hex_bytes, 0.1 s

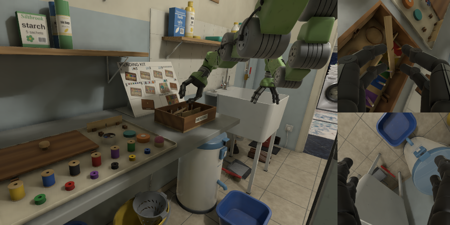R 616 270 1160, 0 100 0, -100 0 -8, 126, tips 18 -74 147, 18 74 147, -18 74 147, -18 -74 147. L 93 207 887, -53 69 -50, -83 -54 13, 22, tips 18 19 146, 18 -19 146, -18 -19 146, -18 19 146. Base. Camera 331, 1 31 95, 100 -5 0

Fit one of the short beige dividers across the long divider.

8008008008008008000008008008008008008008008008008008008008387C38727A27FD7B7DC48008008008007FD80C8007F880C80080380C800800800
